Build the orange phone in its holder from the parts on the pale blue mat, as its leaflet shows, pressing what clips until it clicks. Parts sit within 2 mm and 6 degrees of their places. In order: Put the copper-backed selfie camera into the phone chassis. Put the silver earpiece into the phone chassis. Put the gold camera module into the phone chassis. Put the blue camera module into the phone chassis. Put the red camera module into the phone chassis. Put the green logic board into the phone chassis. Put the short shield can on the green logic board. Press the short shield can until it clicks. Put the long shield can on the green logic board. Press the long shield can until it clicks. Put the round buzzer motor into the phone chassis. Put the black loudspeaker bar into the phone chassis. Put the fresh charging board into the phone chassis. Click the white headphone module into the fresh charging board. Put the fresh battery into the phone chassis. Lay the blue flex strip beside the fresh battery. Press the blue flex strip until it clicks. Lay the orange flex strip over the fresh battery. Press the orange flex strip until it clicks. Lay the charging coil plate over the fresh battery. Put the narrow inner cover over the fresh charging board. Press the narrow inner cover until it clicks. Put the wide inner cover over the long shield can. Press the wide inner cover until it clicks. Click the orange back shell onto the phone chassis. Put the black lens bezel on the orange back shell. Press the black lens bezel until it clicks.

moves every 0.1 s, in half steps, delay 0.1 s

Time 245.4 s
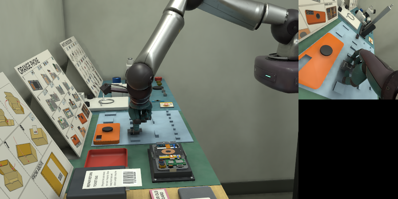C515 R489597521500600500494500600016t517524607i517568608m506544569r490541561l479540555e536489547

R511468500
R523464498
R543462495
R564464489
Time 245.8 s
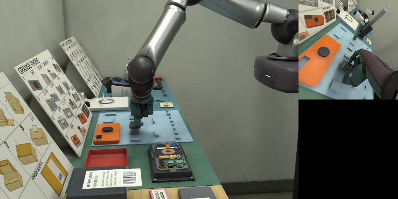C515 R492592521500600499494501600016t517525606i517568608m506544569r490541561l479540555e537485548

R583472476
R592480460
R590490437
R580496417502498499500
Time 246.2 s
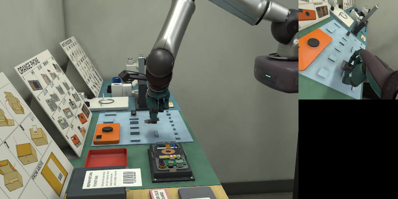C515 R504588517500600499494501600016t517525606i517568608m506544569r490541561l479540555e540478547

R561498392
R543500373
R525500359
R517500349
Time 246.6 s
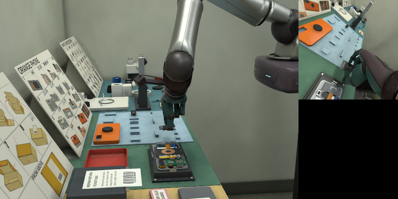C515 R516587496500600500493500600016t517525606i517568608m506544569r490541561l479540555e540479535

R512498347
R509500352498498501500
R509504369
R508508388
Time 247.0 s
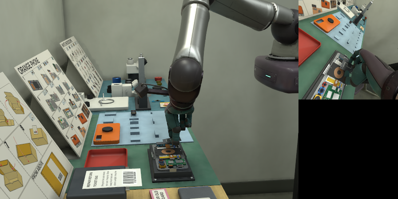C515 R517587469500600500493500600016t517525606i517568608m506544569r490541561l479540555e541488515

R506510412
R504512437
R503510463
R503510484
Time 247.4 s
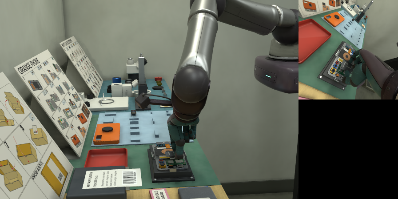C515 R518590453500600500492500600016t517525606i517568608m506544569r490541561l479540555e544496502

hold
R502502499
hold
hold
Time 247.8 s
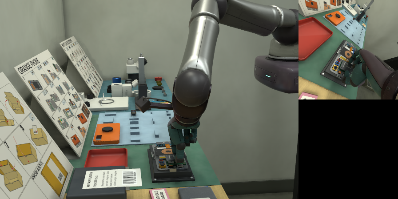C515 R518591452500600500492500600016t517525606i517568608m506544569r490541561l479540555e545498499

hold
R501500504
R503502501502500499500
R503506501504502500500
R502508499
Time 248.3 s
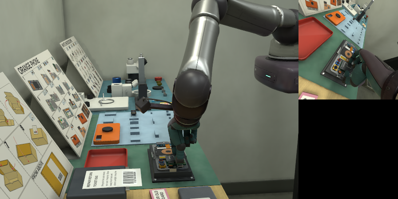C515 R518591452500600500492500600016t517525606i517568608m506544569r490541561l479540555e545499499

R503506501
R501504502
R501504504
R501504502502500499500
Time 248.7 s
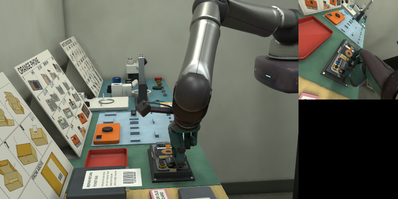C515 R518593451500600502493498600016t517525606i517568608m506544569r490541561l479540555e545500498

R503502501
hold
hold
hold
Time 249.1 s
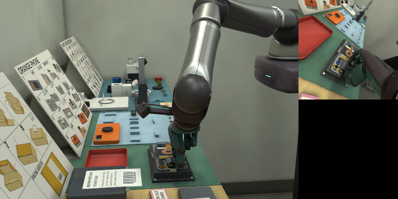C515 R518593452500600503493497600016t517525606i517568608m506544569r490541561l479540555e546501497

hold
Ri500498500
Ri500499500
Rt500498500i500502500
Rt500496501i500504500
Rt500496501
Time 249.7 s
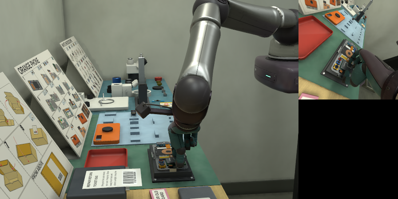C515 R518593452500600503493497600017t517524606i517569608m506544569r490541561l479540555e546501497

Rt499498500
Ri499502500m500500501r500500501l500500501
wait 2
R501496502
R501490502
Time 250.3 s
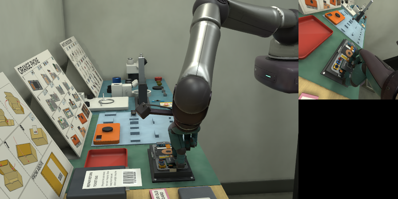C515 R518593451500600503493497600022t516521606i517573608m506544570r490541562l478540556e546501497

R501484502t501500500m500500501
R503482501m500500503r500500502l500500501
R503484501m500500503l500500502
R503488501m500500503
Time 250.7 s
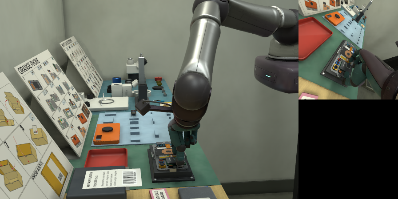C515 R518591451500600503493497600022t517521606i517573608m506543572r490541563l478540557e546500498

R501492504r500500502
Rl500499501
Rm500500501
Rr500499501
Rl501500501
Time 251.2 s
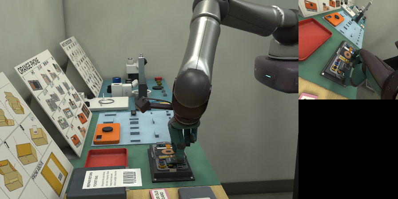C515 R518590452500600503493497600022t517521606i517573608m506543574r490540566l478539559e546499498

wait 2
Rt501512500i502488500
hold
Rt500505500i500499499
Rt500500499i500500498m500500499r500500499l500500499
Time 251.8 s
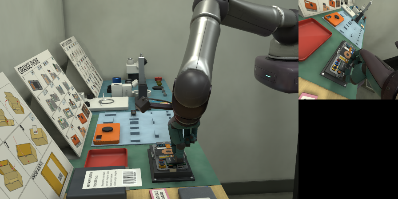C515 R518590452500600503493497600007t518531606i518563608m506543574r490540566l479539560e546499498

Rt500502500i500497500m500501500r499500500l500499500
Rt499495500i500496500m500500499l500499500
Rt500499499i501494499m500500498r500501498l500500499
Rt500502500i500501500m500500501r500501500l500501500
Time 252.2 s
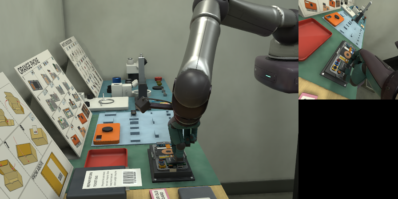C515 R518590452500600503493497600007t517531606i518562607m506544574r490540566l479539560e546499498

Rt501504500i500499500m500500501
Rt500503501i499500501r500500501l500500501
Rt500500499i500498500
Rt500502499i501496499m500500498r500500498l500500498
Rt500500499i500499500m500500501r500499500l501500500
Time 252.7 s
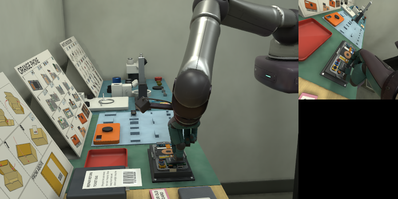C515 R518590452500600503493497600005t517532606i518561607m506543574r490541566l478539560e546499498

Rt500503499i500498499m500500499r500500499l501500499
Rt500500501i499501501m500500501r500500501l500500501
R501500502r500500501l500500501
Ri500501501
R501500504
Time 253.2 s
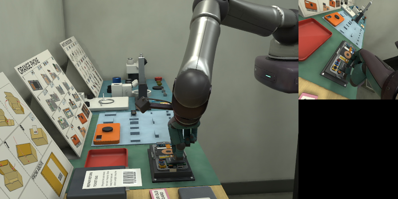C515 R518590452500600503493497600003t518533606i518560608m506543574r490540566l479539560e546499498

R501500504
hold
R501502504
R501504504
R501506504
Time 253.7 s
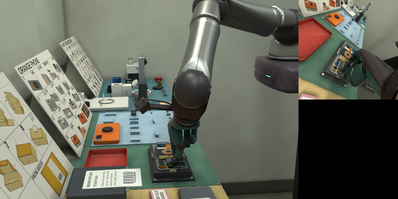C515 R518591452500600503493497600003t518533606i518560608m506543574r490540566l479539560e545499498

R501510502
R501510502
R501508502500498500500
R501504502
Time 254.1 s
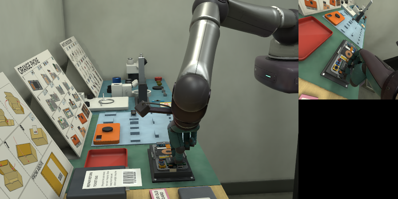C515 R518592452500600503493497600003t517533606i518560608m506543574r490540566l479539560e545501498

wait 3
R503506501
R503510501t500500501
R503516501i499501501
R503524501
R503526503500500500500
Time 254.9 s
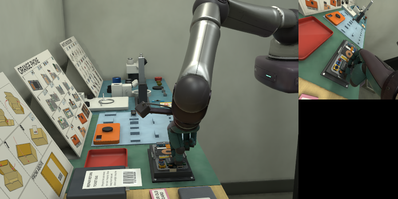C515 R518593452500600503493497600003t517534606i518561607m506543574r490540566l479539560e545501497

R503528503
Rt501501501i500499501
Rt501503500i500497500m500500498r500500498l500500498
R503522503t501505499i501495499m500500497r500500497l501500497
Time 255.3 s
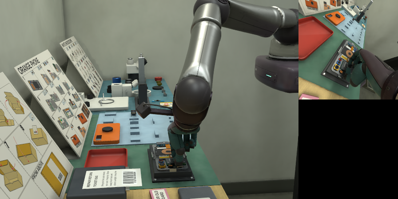C515 R518593452499600503493497600003t517534604i518561606m506543574r490540566l479539560e546502497

R503518503m500500497
R503510503m500500497r500500497l501501497
R503502501m500500497r500500497
R502498499
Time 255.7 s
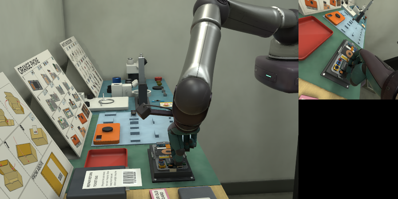C515 R518594452499600503493497600000t518538603i519559604m506543570r490540563l479539557e545502497

R502496499m500500497r500500497l500500498
R503496501t500500501i500498501m500500497l500500498
Rt500499501i500500501m500500497r500501497l500500498
Rt500494503i499505503m500500506r500500504l500499505
